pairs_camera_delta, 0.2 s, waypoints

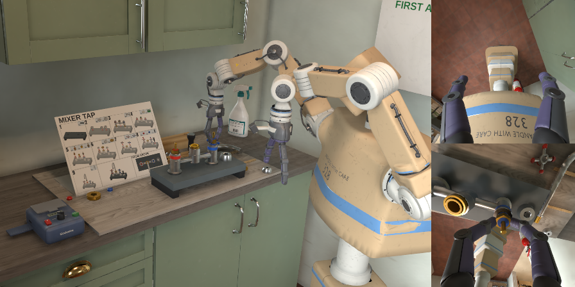R -9 -21 1971, -6 93 35, 60 -25 76, 19, tips 0 -18 145, 0 17 146. L 169 72 1409, -5 93 35, -23 -36 90, 126, tips 0 75 146, 0 -74 147. Base. Camera 864, 6 -93 -35

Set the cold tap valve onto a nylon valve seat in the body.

R: position x=+0 y=+4 z=+2 rotation rx=+0.0 ry=+0.0 rz=+0.1 grip=-15 thumb thumb_x=+0 thumb_y=+32 thumb_z=-18 index index_x=+0 index_y=-46 index_z=-33 | L: position x=+0 y=+0 z=+0 | base forward=+0 left=+0 turn_left=+0.0
